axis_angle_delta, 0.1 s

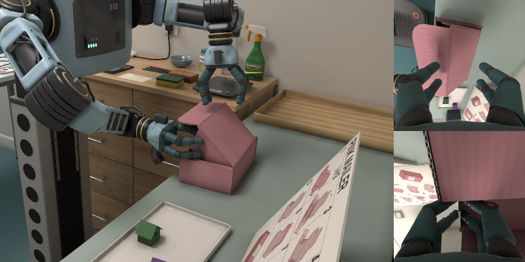R 464 -59 903, 100 5 -5, -5 100 8, 0, tips 18 -6 130, 19 7 130, -19 7 131, -19 -6 131. L 466 55 995, 18 -8 -98, 95 25 16, 69, tips 18 43 131, 19 -43 131, -19 -43 131, -19 43 131. Base. Camera 874 -834 1313, -44 81 -39, 87 49 5

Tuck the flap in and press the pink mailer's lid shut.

right position: 0.0 -0.1 0.0; rotation: 0.76 -0.63 0.14 0.1; thumb: 0.0 2.0 -1.2; index: 0.0 -2.6 -1.7; middle: 0.0 -3.1 -2.1; ring: 0.0 2.9 -1.9
left position: -1.9 -3.8 -1.9; rotation: 0.60 0.48 -0.65 10.7; gripper: 7.0; thumb: 0.0 0.1 0.0; index: 0.0 0.0 0.0; middle: 0.0 0.0 0.0; ring: 0.0 0.0 0.0
base: 0.0 0.0 0.0
